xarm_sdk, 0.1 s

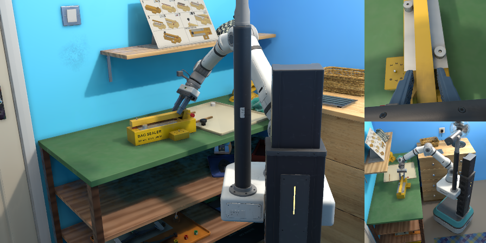R 471 461 110, -41 50 -76, 77 64 0, 36. Base. Camera -1305 112 624, 94 17 -30, 17 -98 -5
arm.set_servo_cartesian([471.3, 461.5, 109.6, -179.8, -40.3, 129.3])
arm.set_gripper_position(275)
base.move(0.0, 0.0, 0.0)

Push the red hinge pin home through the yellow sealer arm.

arm.set_servo_cartesian([471.4, 461.5, 109.6, -179.8, -40.3, 129.4])
arm.set_gripper_position(0)
